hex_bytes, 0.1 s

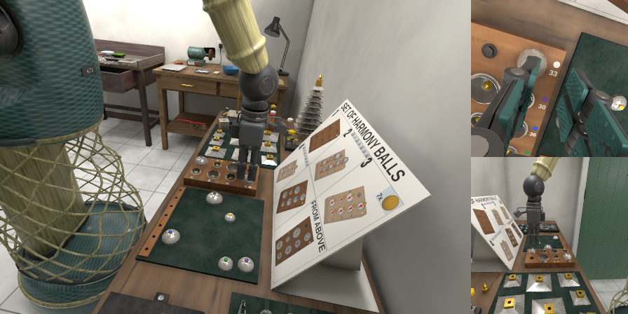R 62 348 517, 1 100 0, -15 0 -99, 30. Camera 429, 4 52 85, 100 -8 0

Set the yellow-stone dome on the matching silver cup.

7C990B823800800800BB8
